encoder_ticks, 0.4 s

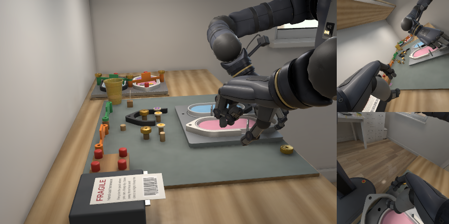R joints 76 5 -90 86 110 -69 -29, 345 123 58, -31 -20 -93, -36 93 -7, 30, tips 14 25 124, 24 69 125, 6 72 126, -10 41 65, -21 40 59. L joints 45 77 -46 87 138 -60 -73, 519 370 145, 19 -36 -91, -43 81 -40, 34, tips 15 -22 125, 24 -71 125, 7 -72 125, -10 -41 66, -22 -39 59. Torso joints 640. Base. Camera 682 869 360, -8 -94 -33, -99 10 -3
2913,2106,1021,3029,3302,1266,1713,30,14,25,124,24,69,125,6,72,126,-10,41,65,-21,40,59,2561,2928,1523,3037,3614,1360,1221,34,15,-22,125,24,-71,125,7,-72,125,-10,-41,66,-22,-39,59,640,0,0,2048

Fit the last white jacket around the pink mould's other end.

2922,2094,1024,3034,3299,1236,1664,35,15,22,124,24,72,125,6,72,125,-10,40,66,-21,39,60,2561,2929,1523,3037,3614,1361,1221,34,15,-23,124,24,-71,125,7,-72,126,-10,-41,67,-22,-39,59,640,0,0,2048
